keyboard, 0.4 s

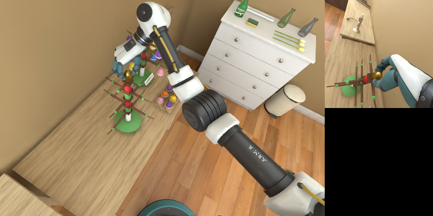R -50 500 447, 0 100 0, -88 0 -48, 25, tips 15 26 124, 24 65 126, 7 67 126, -10 40 66, -21 39 59. Base. Camera 904, 14 84 52, 99 -16 0

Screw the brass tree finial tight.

> e14 x18 thumb 1 10 -3 index -1 -5 -2 middle -1 -5 -2 ring 0 0 -3 little 0 0 -3
